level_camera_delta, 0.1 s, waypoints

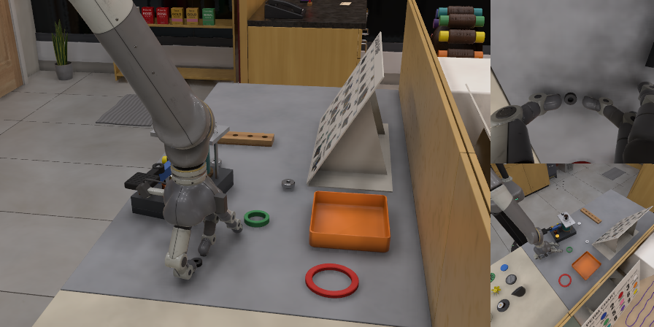R -98 619 907, 2 100 5, 38 -6 92, 34, tips 0 -30 158, 30 117 163, 0 27 160, -30 117 164. Base. Camera 625, -1 42 91, 100 2 0

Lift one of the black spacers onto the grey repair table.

R500500500499501500501t500499500i500507495m500500500r500507494 B500500500
